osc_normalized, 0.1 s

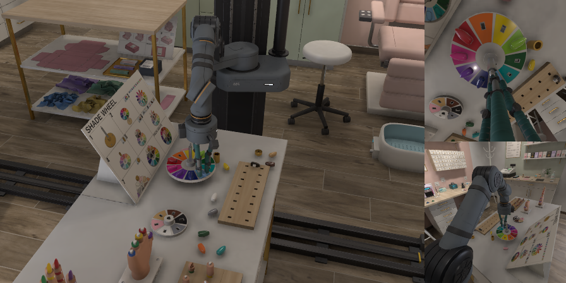R 589 -159 57, 0 0 -100, -94 35 0, 19. Base. Camera 1769 -139 985, -82 1 -57, 1 100 1

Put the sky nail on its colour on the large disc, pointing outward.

[0.000, 0.000, 0.000, 0.000, 0.000, 0.000, 0.99, 0.000, 0.000, 0.000]
